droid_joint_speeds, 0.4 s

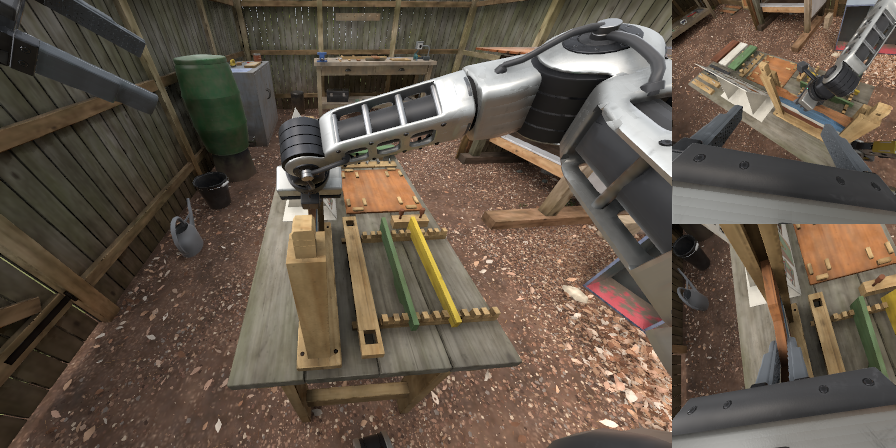R joints 108 18 -110 99 -112 73 95, 534 -48 229, 58 -7 -81, -13 -99 -1, 11. L joints 79 38 -24 104 -90 98 -21, 460 141 484, 43 -66 -62, -90 -28 -33, 110. Torso joints 397. Base. Head -11 41. Camera 123 -17 518, 74 -15 -66, -20 -98 0

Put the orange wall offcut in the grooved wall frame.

[-0.09, -0.01, -0.05, 0.00, -0.10, -0.04, 0.07, 1.00, 0.00, 0.00, 0.00, 0.00, 0.00, 0.00, 0.00, 0.00, 0.000, 0.000, 0.000, 0.000, 0.00, 0.00]
